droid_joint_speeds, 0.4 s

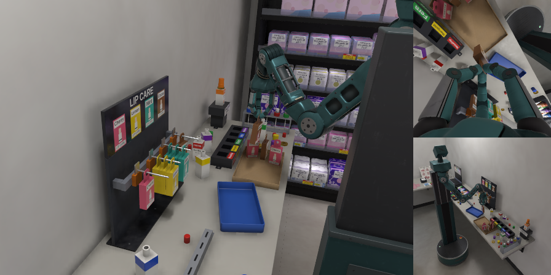R joints -60 29 110 -26 -105 -153, 342 370 280, 0 1 -100, -94 -34 0, 0, tips 0 -8 152, 9 5 153, -7 4 152. Torso joints 832. Base. Camera -860 232 708, 88 25 -41, 29 -96 5

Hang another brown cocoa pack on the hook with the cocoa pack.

[-0.58, 0.06, -0.14, -0.22, -0.08, 0.25, 1.00, 0.000, 0.000, 0.000, 0.000, 0.000, -0.002, 0.000, 0.000, 0.000, 0.000, 0.000, 0.000, 0.000]
